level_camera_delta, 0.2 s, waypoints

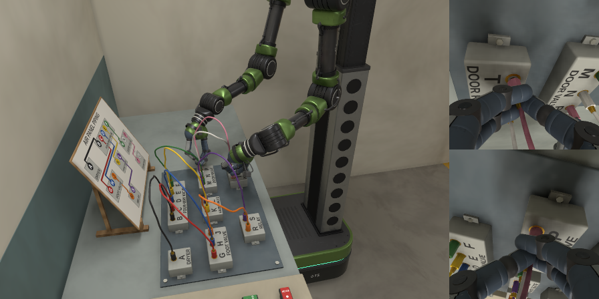R -146 746 1083, 0 86 -52, 90 22 37, 0, tips 0 2 138, 12 0 143, -12 11 148. L -16 745 1015, -31 86 41, -94 -22 -27, 0, tips 0 6 143, 12 -1 144, -12 -10 146. Base. Camera 822, -3 54 84, 100 6 0

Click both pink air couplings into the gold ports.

R497516504503500501501t500518489i500484490m500470484 L498517495497500500500t500497499i500498501m500508499 B500500500
